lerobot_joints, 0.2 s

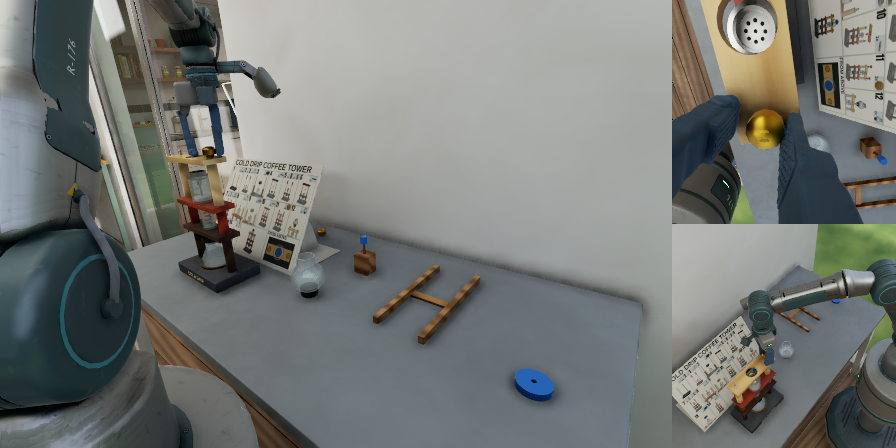R joints -35 25 80 0 75 162, 509 335 335, 1 1 -100, 80 -60 0, 38. Torso joints 84. Base. Camera -23 -320 423, 79 51 -34, 52 -85 -7
{"j1.pos": -34.9, "j2.pos": 24.8, "j3.pos": 79.8, "j4.pos": 0.2, "j5.pos": 74.7, "j6.pos": 161.7, "grip.pos": 42, "t1.pos": 83.6, "forward.pos": 0.0, "left.pos": 0.0, "turn_left.pos": 0.0}

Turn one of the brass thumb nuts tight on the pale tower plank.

{"j1.pos": -34.9, "j2.pos": 25.5, "j3.pos": 78.8, "j4.pos": 0.0, "j5.pos": 75.2, "j6.pos": 150.5, "grip.pos": 42, "t1.pos": 83.5, "forward.pos": 0.1, "left.pos": 0.2, "turn_left.pos": 0.0}
